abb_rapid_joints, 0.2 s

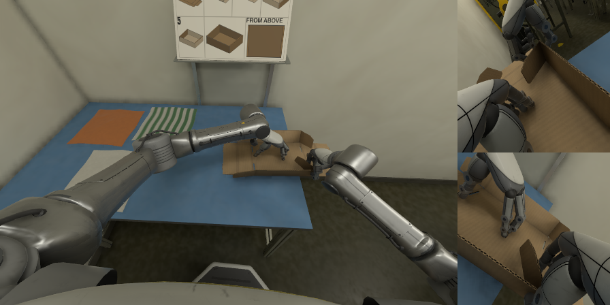R joints 12 47 -28 127 23 -79 45, 545 -293 838, 0 0 -100, 100 8 0, 14, tips 16 29 123, 18 71 124, 6 47 80, -11 43 72. L joints 60 15 -62 81 68 -60 -17, 620 -136 820, 0 4 -100, -9 100 4, 104, tips 9 10 133, 25 -113 135, 6 -113 135, -11 -113 132. Torso joints 720. Base. Head 5 50. Camera 130 5 1414, 64 6 -77, 9 -100 0
T_ROB_R: MoveAbsJ [11.7,47.4,-28.5,127.2,22.9,-78.5,44.8], vmax, fine, tool0;
T_ROB_R: g_MoveTo 13.6;
T_ROB_R: Set_thumb [16.2,29.4,122.7];
T_ROB_R: Set_index [18.1,71.5,123.9];
T_ROB_R: Set_middle [6.5,47.0,80.4];
T_ROB_R: Set_ring [-10.9,43.5,71.6];
T_ROB_L: MoveAbsJ [59.9,14.8,-62.2,81.2,68.3,-60.1,-16.6], vmax, fine, tool0;
T_ROB_L: g_MoveTo 103.7;
T_ROB_L: Set_thumb [8.7,10.2,133.0];
T_ROB_L: Set_index [25.0,-112.7,134.8];
T_ROB_L: Set_middle [6.4,-112.9,134.6];
T_ROB_L: Set_ring [-11.4,-113.1,131.6];
Set_torso [719.9];
Set_base [0.0,0.0,0.0];
Set_head [4.9,49.9];

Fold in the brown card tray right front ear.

T_ROB_R: MoveAbsJ [12.2,46.6,-29.3,127.2,22.2,-79.3,45.2], vmax, fine, tool0;
T_ROB_R: g_MoveTo 11.6;
T_ROB_R: Set_thumb [16.1,31.4,120.7];
T_ROB_R: Set_index [18.1,70.5,121.9];
T_ROB_R: Set_middle [6.5,47.0,76.4];
T_ROB_R: Set_ring [-10.9,43.5,68.6];
T_ROB_L: MoveAbsJ [60.3,14.3,-62.7,80.1,68.4,-60.9,-16.4], vmax, fine, tool0;
T_ROB_L: Set_thumb [9.0,10.1,132.7];
T_ROB_L: Set_index [25.0,-112.9,134.4];
T_ROB_L: Set_middle [6.4,-114.5,135.9];
T_ROB_L: Set_ring [-11.3,-113.3,131.6];
Set_base [-0.2,0.0,0.0];
